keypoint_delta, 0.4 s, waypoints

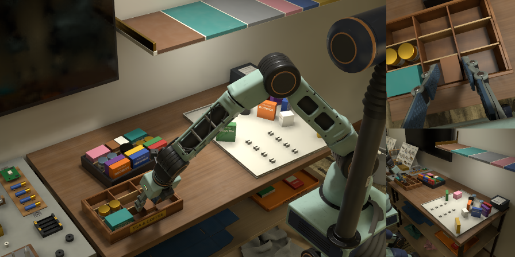R -112 1092 1197, -29 87 39, 80 -1 60, 47. Base. Camera 1163, 1 56 83, 100 -3 0

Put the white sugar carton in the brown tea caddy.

R504473504 B500500500
